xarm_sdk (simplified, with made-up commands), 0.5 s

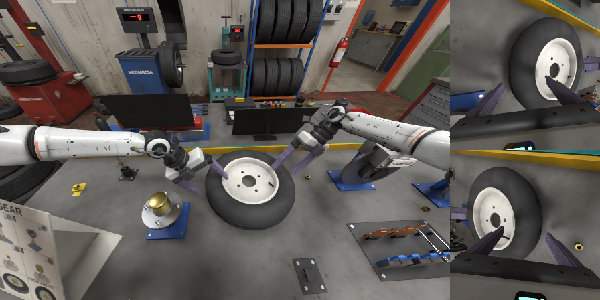R 553 -249 890, -12 48 -87, 21 -84 -50, 116. L 481 52 889, 12 -49 -87, 20 -84 50, 116. Base. Head 0 43. Camera 153 0 1369, 73 0 -68, 0 -100 0
right.set_servo_cartesian([553.0, -249.2, 890.1, -150.3, -0.1, 13.9])
right.set_gripper_position(770)
left.set_servo_cartesian([481.5, 51.9, 889.5, 150.0, -0.1, 13.2])
left.set_gripper_position(773)
base.move(0.0, 0.0, 0.0)
head.move(-0.1, 42.9)

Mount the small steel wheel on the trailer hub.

right.set_servo_cartesian([548.1, -228.1, 853.4, -149.8, -0.2, 13.4])
left.set_servo_cartesian([486.3, 32.0, 852.7, 150.0, -0.1, 13.7])
